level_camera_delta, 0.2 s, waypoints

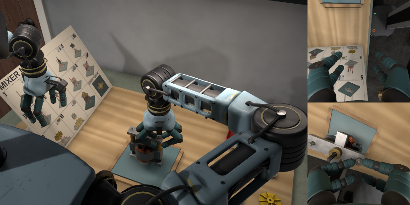R 6 638 584, 0 100 0, 100 0 0, 12, tips 19 -14 109, 19 14 109, -19 13 108, -19 -14 108. L -314 565 653, 1 100 0, -39 1 -92, 74, tips 18 45 131, 19 -45 131, -19 -45 131, -19 45 131. Base. Camera 780, -1 64 77, 100 1 0

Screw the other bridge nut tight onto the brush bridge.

R500465500500500500502t500499500i500501500m500502501r500498501 L500500500500500500501t500500500i500500500m500500500 B500499500
